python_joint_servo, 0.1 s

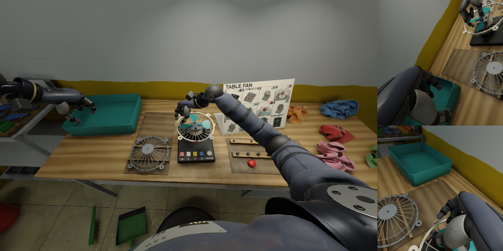R joints 44 32 -42 100 64 -69 29, 545 -58 181, -24 42 -88, 90 43 -4, 13, tips 15 26 124, 15 67 125, 6 43 74, -10 40 66, -22 39 60. L joints 81 70 -68 105 95 -67 -15, 531 298 305, 6 6 -100, -68 73 0, 26, tips 15 -19 124, 15 -76 125, 6 -44 74, -10 -40 66, -21 -39 60. Torso joints 741. Camera 125 -16 647, 62 -13 -77, -21 -98 0
right.servo_j([0.771, 0.557, -0.726, 1.744, 1.125, -1.212, 0.509])
right.gripper.move(0.013)
right.move_thumb(0.015, 0.026, 0.124)
right.move_index(0.015, 0.067, 0.125)
right.move_middle(0.006, 0.043, 0.074)
right.move_ring(-0.010, 0.040, 0.066)
right.move_little(-0.022, 0.039, 0.060)
left.servo_j([1.407, 1.223, -1.185, 1.837, 1.651, -1.162, -0.256])
left.gripper.move(0.026)
left.move_thumb(0.015, -0.019, 0.124)
left.move_index(0.015, -0.076, 0.125)
left.move_middle(0.006, -0.044, 0.074)
left.move_ring(-0.010, -0.040, 0.066)
left.move_little(-0.021, -0.039, 0.060)
torso.move(0.741)

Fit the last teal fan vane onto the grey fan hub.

right.servo_j([0.869, 0.595, -0.733, 1.563, 1.449, -1.384, 0.015])
right.gripper.move(0.014)
right.move_index(0.015, 0.066, 0.125)
right.move_little(-0.021, 0.040, 0.059)
left.servo_j([1.406, 1.223, -1.185, 1.836, 1.652, -1.161, -0.258])
left.move_ring(-0.010, -0.041, 0.066)
